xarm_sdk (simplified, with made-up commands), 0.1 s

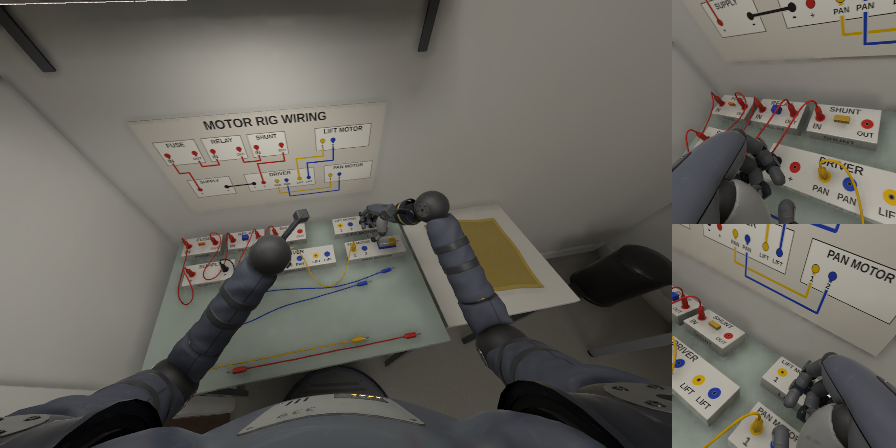R 521 -107 133, -16 36 -92, 92 39 -1, 9, tips 18 30 106, 18 64 107, 7 43 74, -10 40 66, -22 39 59. L 440 139 134, 13 -21 -97, -61 -78 9, 6, tips 18 -31 106, 18 -62 108, 6 -43 74, -10 -40 66, -22 -39 59. Base. Camera 128 -2 677, 62 -3 -78, -4 -100 0
right.set_servo_cartesian([521.2, -106.8, 132.9, -179.1, -23.0, 112.5])
right.set_gripper_position(81)
right.move_thumb(17.6, 29.8, 106.4)
right.move_index(17.6, 64.4, 107.4)
right.move_middle(6.5, 43.5, 74.3)
right.move_ring(-9.7, 40.0, 65.8)
right.move_little(-21.6, 39.5, 59.2)
left.set_servo_cartesian([440.2, 139.0, 134.1, 174.8, -13.4, -36.8])
left.set_gripper_position(57)
left.move_thumb(17.6, -31.4, 106.4)
left.move_index(17.9, -62.4, 108.0)
left.move_middle(6.2, -43.2, 73.7)
left.move_ring(-10.0, -39.9, 65.7)
left.move_little(-21.6, -38.7, 59.3)
base.move(0.0, 0.0, 0.0)

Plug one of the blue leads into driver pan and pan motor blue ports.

right.set_servo_cartesian([507.8, -114.6, 136.9, -179.1, -16.1, 113.1])
right.set_gripper_position(82)
right.move_thumb(17.6, 29.2, 106.3)
right.move_index(17.4, 64.1, 107.3)
right.move_middle(6.5, 43.6, 73.8)
right.move_ring(-9.7, 40.3, 65.7)
right.move_little(-21.2, 39.5, 58.8)
left.set_servo_cartesian([438.4, 140.4, 138.3, 176.0, -6.2, -42.8])
left.set_gripper_position(56)
left.move_thumb(17.7, -31.1, 105.9)
left.move_index(18.3, -62.5, 107.3)
left.move_middle(6.1, -43.4, 73.9)
left.move_ring(-10.0, -39.9, 65.8)
left.move_little(-20.6, -38.8, 59.3)
